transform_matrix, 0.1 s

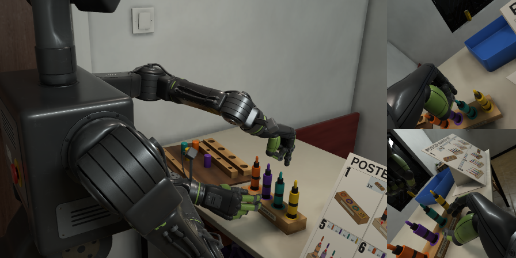R 506 35 844, 96 8 -28, 8 -100 0, 33, tips 15 23 124, 24 70 125, 6 71 125, -10 40 66, -22 39 59. L 590 1 940, 25 -9 -97, -97 3 -25, 0, tips 21 -44 80, 17 -47 124, 6 -44 75, -10 -40 67, -22 -39 60. Base. Camera -148 -699 1405, 50 79 -36, 85 -53 2
right matrix: 0.276 0.080 0.958 0.506 0.018 -0.997 0.078 0.035 0.961 -0.004 -0.277 0.844; gripper: 0.033; thumb: 0.015 0.023 0.124; index: 0.024 0.070 0.125; middle: 0.006 0.071 0.125; ring: -0.010 0.040 0.066; little: -0.022 0.039 0.059
left matrix: -0.051 -0.968 0.246 0.590 -0.996 0.030 -0.086 0.001 0.076 -0.249 -0.965 0.940; gripper: 0.000; thumb: 0.021 -0.044 0.080; index: 0.017 -0.047 0.124; middle: 0.006 -0.044 0.075; ring: -0.010 -0.040 0.067; little: -0.022 -0.039 0.060
base: 0.000 0.000 0.000

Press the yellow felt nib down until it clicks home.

right matrix: 0.276 0.080 0.958 0.505 0.019 -0.997 0.078 0.035 0.961 -0.004 -0.276 0.844; index: 0.024 0.071 0.125; ring: -0.010 0.040 0.065; little: -0.022 0.039 0.060
left matrix: -0.147 -0.960 0.240 0.588 -0.986 0.124 -0.107 -0.028 0.073 -0.253 -0.965 0.939; thumb: 0.021 -0.044 0.081; index: 0.017 -0.048 0.125
